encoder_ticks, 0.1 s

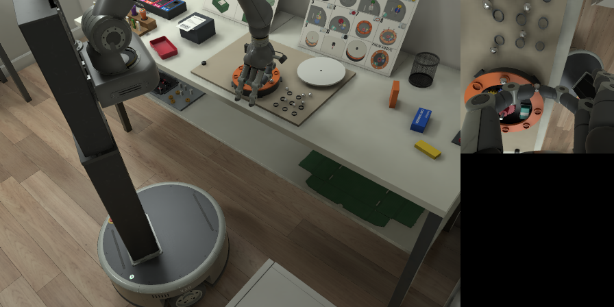R joints -5 41 -13 116 9 29 125, 524 -54 915, -2 -2 -100, -89 -45 3, 7, tips 0 -17 158, 30 103 172, 0 13 161, -30 105 171. Torso joints 881. Base. Camera -29 -1152 1847, 24 65 -72, 90 -43 -9
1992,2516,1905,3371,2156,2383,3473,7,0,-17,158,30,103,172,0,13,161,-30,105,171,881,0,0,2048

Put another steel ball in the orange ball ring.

1989,2519,1932,3383,2163,2354,3503,0,0,-11,155,30,98,175,0,3,155,-30,99,174,880,0,0,2048
